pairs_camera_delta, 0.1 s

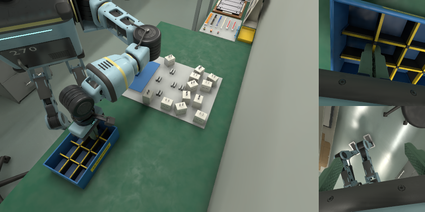R -697 -75 535, -5 59 81, -98 12 -15, 110. L -239 108 690, -5 58 81, -43 72 -55, 2. Base. Camera 682, 5 -59 -81

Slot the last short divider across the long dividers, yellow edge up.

L: position x=-1 y=+7 z=+10 rotation rx=-0.1 ry=+0.0 rz=+0.0 grip=-2
